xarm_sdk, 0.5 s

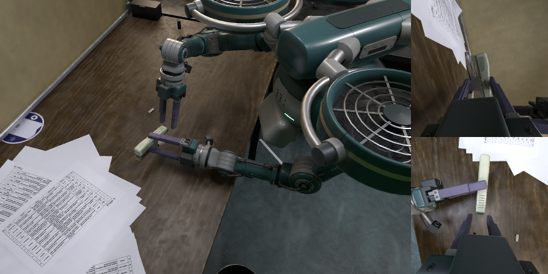R 373 -232 98, 22 13 -97, 50 -87 0, 34. L 440 -189 76, 73 -68 4, -11 -6 99, 46. Camera 576 462 834, -28 -60 -75, -90 43 0
right.set_servo_cartesian([373.4, -232.3, 98.0, -180.0, -14.5, 29.9])
right.set_gripper_position(357)
left.set_servo_cartesian([440.2, -189.2, 76.4, 87.7, -6.9, 47.6])
left.set_gripper_position(488)

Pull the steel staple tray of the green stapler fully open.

right.set_servo_cartesian([379.6, -230.7, 79.7, -180.3, -14.1, 30.0])
right.set_gripper_position(0)
left.set_servo_cartesian([440.2, -189.3, 76.8, 87.6, -6.9, 47.6])
left.set_gripper_position(388)
